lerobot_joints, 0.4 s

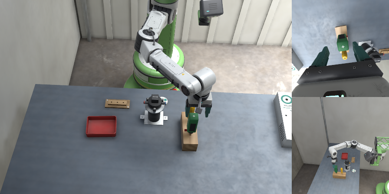R joints 19 106 -96 60 -73 92 38, 916 153 1121, 2 1 -100, 3 -100 -1, 76. Torso joints 413. Base. Camera 1807 -57 2344, -62 -1 -78, -4 100 2
{"j1.pos": 19.2, "j2.pos": 106.5, "j3.pos": -96.0, "j4.pos": 59.9, "j5.pos": -73.2, "j6.pos": 91.9, "j7.pos": 38.4, "grip.pos": 81, "t1.pos": 413.4, "forward.pos": 0.0, "left.pos": 0.0, "turn_left.pos": 0.0}

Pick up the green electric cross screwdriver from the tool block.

{"j1.pos": 18.6, "j2.pos": 106.0, "j3.pos": -96.5, "j4.pos": 58.6, "j5.pos": -72.9, "j6.pos": 92.7, "j7.pos": 37.7, "grip.pos": 81, "t1.pos": 413.4, "forward.pos": 0.0, "left.pos": 0.2, "turn_left.pos": 0.0}
